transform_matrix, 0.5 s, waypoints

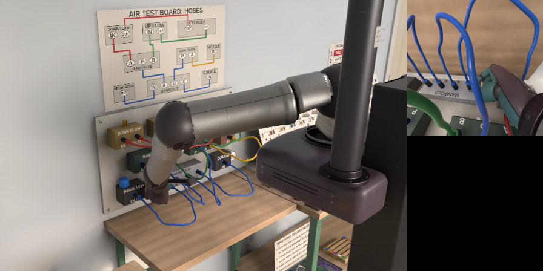R 633 57 954, 74 -66 -10, 0 14 -99, 0, tips 17 52 118, 16 59 124, 6 45 62, -10 43 56, -22 42 51. Base. Camera -404 791 1604, 71 -62 -35, -66 -75 0
matrix: -0.669 -0.003 0.743 0.633 -0.736 0.142 -0.662 0.057 -0.104 -0.990 -0.097 0.954; gripper: 0.000; thumb: 0.017 0.052 0.118; index: 0.016 0.059 0.124; middle: 0.006 0.045 0.062; ring: -0.010 0.043 0.056; little: -0.022 0.042 0.051
base: 0.000 0.000 0.000

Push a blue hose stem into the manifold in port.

matrix: -0.675 -0.002 0.738 0.636 -0.731 0.139 -0.668 0.050 -0.101 -0.990 -0.095 0.953; thumb: 0.015 0.044 0.123; index: 0.016 0.060 0.125; middle: 0.006 0.044 0.074; ring: -0.010 0.040 0.066; little: -0.021 0.039 0.059
base: 0.000 0.000 -0.001
